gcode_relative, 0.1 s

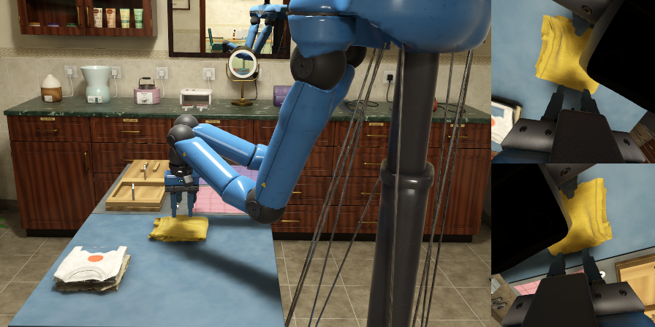R 512 -58 88, -2 7 -100, 98 22 0, 35. L 479 43 88, 3 -5 -100, -90 -44 -1, 35. Base. Camera -102 1226 644, 30 -91 -30, -95 -32 2

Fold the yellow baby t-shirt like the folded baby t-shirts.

T1 G91 G1 X13.4 Y5.7 Z5.2 A-0.1 B0.8 C-2.0 S39.7
T2 G91 G1 X13.5 Y5.3 Z4.5 A-0.2 B0.3 C1.2 S39.9
